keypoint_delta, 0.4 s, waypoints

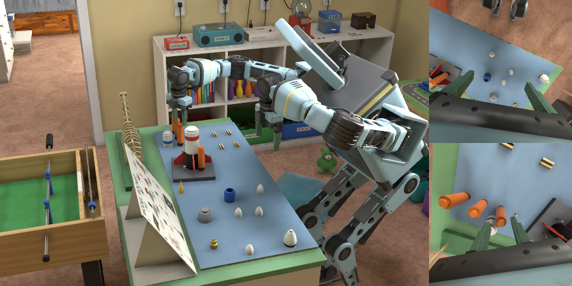R -153 965 1947, 0 100 0, 76 0 -65, 43. L 184 835 1534, 0 100 0, 42 0 -91, 110. Base. Camera 1096, 0 48 88, 100 0 0

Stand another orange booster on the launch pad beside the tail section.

R500521500499499500500499501 L500500500 B500500500
